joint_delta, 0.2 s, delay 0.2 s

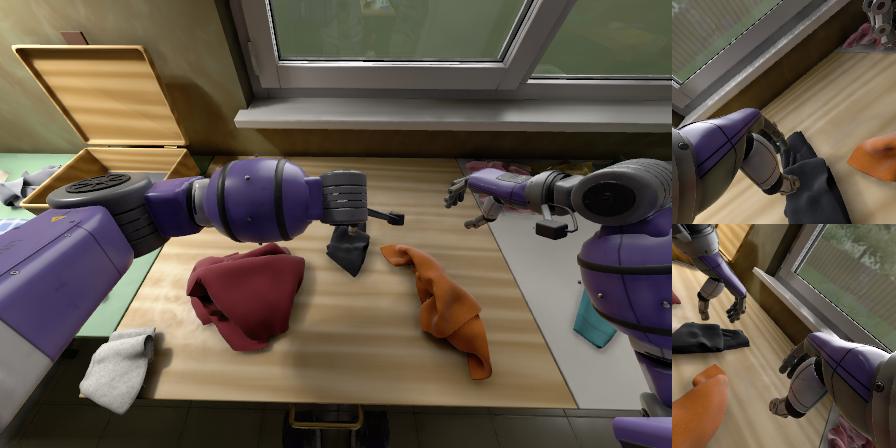R joints 32 43 8 124 58 -77 -5, 471 -263 932, 16 8 -98, 87 46 18, 40, tips 15 19 124, 21 74 126, 4 74 125, -12 75 122. L joints 95 21 -88 110 29 -84 82, 494 -42 876, 5 -1 -100, -99 14 -5, 45, tips 15 -17 125, 21 -77 125, 4 -77 125, -12 -77 122. Torso joints 420. Base. Head 0 53. Camera 165 0 1293, 61 0 -79, 0 -100 0

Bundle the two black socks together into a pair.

R499500500500499501500501t500500500m500500500r500500499 L495534470561466523500498t500499500i500502500m500500500r500502500 B500500500
